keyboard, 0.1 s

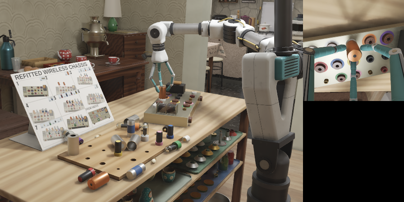R 69 438 1744, 13 99 10, 78 -16 60, 39, tips 0 -27 199, 22 13 198, -22 12 198. Base. Camera 548, 1 28 96, 100 -3 0

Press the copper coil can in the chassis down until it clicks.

> k1 j1 z4
